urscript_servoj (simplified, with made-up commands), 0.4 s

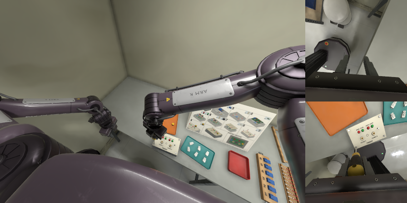R joints 109 -10 -116 103 -58 12 41, 331 93 209, 1 0 -100, -34 -94 0, 33. L joints 86 87 -123 121 -57 -18 35, 292 366 103, 0 0 -100, 99 12 0, 42. Torso joints 830. Base. Head 20 50. Camera 127 30 756, 60 22 -77, 34 -94 0
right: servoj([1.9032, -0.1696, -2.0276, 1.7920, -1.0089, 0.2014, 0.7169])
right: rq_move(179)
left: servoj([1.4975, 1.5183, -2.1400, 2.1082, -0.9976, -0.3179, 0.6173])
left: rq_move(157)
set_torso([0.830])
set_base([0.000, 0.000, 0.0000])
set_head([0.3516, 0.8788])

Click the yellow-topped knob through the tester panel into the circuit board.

right: servoj([1.9166, -0.1607, -2.0173, 1.8037, -1.0153, 0.2088, 0.7351])
right: rq_move(254)
left: servoj([1.4954, 1.5002, -2.1377, 2.1061, -0.9985, -0.3169, 0.6340])
left: rq_move(173)
set_base([0.000, 0.000, 0.0003])
